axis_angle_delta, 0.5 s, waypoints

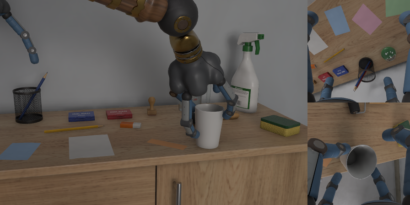R 792 -245 97, 59 -1 -81, -1 -100 0, 68, tips 0 -37 178, 75 0 179, 0 51 183, -75 0 179. L 515 220 211, 1 -4 -100, -87 49 -2, 195, tips 0 110 179, 110 0 179, 0 -110 179, -110 0 179. Camera 25 -562 329, 82 51 -26, 53 -85 1

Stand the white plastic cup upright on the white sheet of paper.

right position: -1.9 2.8 2.5; rotation: -0.24 0.13 0.96 1.6; gripper: 5.3; thumb: 0.0 0.5 -0.2; index: 0.0 0.0 0.0; middle: 0.0 -0.6 -0.1; ring: 0.0 0.0 0.0
left position: 0.0 0.0 0.0; rotation: 0.67 -0.74 -0.04 0.1
